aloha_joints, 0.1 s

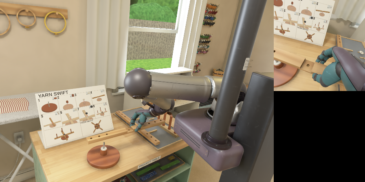R joints -78 86 -55 128 -22 -68 107, 414 206 925, -4 41 -91, 100 9 0, 27, tips 16 25 124, 24 67 125, 7 67 125, -10 43 56, -22 42 51. Torso joints 840. Camera -418 611 1479, 85 -40 -35, -40 -91 9
[-1.365, 1.499, -0.961, 2.241, -0.386, -1.187, 1.866, 0.29, 0.016, 0.025, 0.124, 0.024, 0.067, 0.125, 0.007, 0.067, 0.125, -0.010, 0.043, 0.056, -0.022, 0.042, 0.051, 0.840]

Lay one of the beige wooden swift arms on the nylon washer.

[-1.379, 1.506, -1.016, 2.169, -0.495, -1.284, 1.809, 0.13, 0.021, 0.067, 0.105, 0.021, 0.046, 0.117, 0.005, 0.046, 0.115, -0.010, 0.043, 0.056, -0.021, 0.042, 0.051, 0.839]
